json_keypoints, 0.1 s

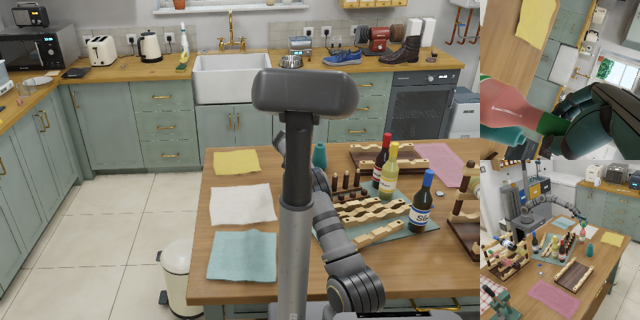R 752 45 202, 48 -70 -53, 83 56 2, 18, tips 12 24 104, 20 56 105, 6 53 105. Base. Camera -539 232 908, 86 2 -51, 0 -100 -4
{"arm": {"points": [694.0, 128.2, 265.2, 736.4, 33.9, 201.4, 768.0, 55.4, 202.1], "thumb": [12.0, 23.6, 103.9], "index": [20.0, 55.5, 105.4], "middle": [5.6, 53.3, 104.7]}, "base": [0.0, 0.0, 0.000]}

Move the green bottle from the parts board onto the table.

{"arm": {"points": [693.7, 128.7, 264.0, 735.5, 34.2, 200.1, 767.8, 56.0, 200.8], "thumb": [12.0, 22.6, 103.9], "index": [20.0, 56.5, 105.4], "middle": [5.6, 54.3, 104.7]}}
